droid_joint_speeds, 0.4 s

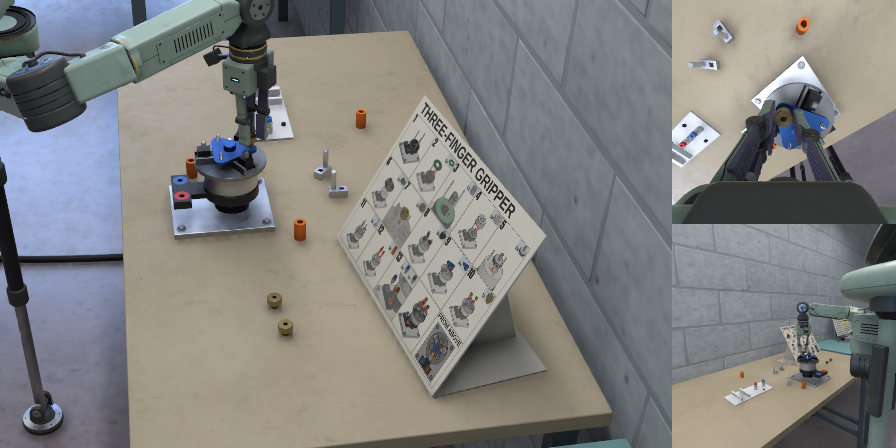R joints 64 110 -75 106 -67 98 -109, 671 -53 164, 0 0 -100, -42 -91 0, 22. Torso joints 618. Base. Camera 923 -1683 1139, -5 81 -58, 100 8 3

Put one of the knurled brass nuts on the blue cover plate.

[0.02, 0.08, -0.07, 0.00, 0.07, -0.08, 2.13, 0.90, 0.003, 0.000, 0.000, 0.000]
